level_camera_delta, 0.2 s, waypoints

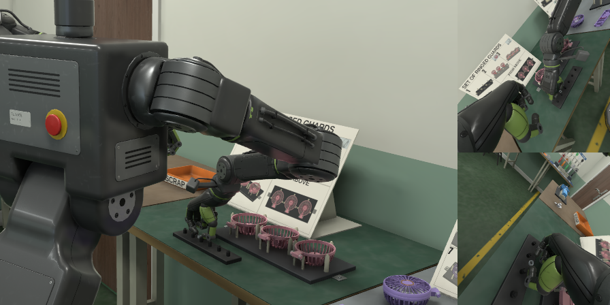R -51 550 1465, 1 100 0, -61 0 79, 11, tips 17 29 106, 18 65 107, 6 44 75, -10 40 66, -21 39 60. L -161 362 1506, 0 100 -1, -99 0 -16, 11, tips 17 -29 107, 17 -65 108, 7 -44 74, -10 -41 66, -21 -39 60. Base. Camera 555, 1 22 98, 100 -3 0

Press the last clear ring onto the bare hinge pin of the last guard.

R501504499500500500499t500502499i500498500m500500500r500501499l500500500 L500500501500500500499t500500500i500500500m500501499r500500499l500500500 B500500500
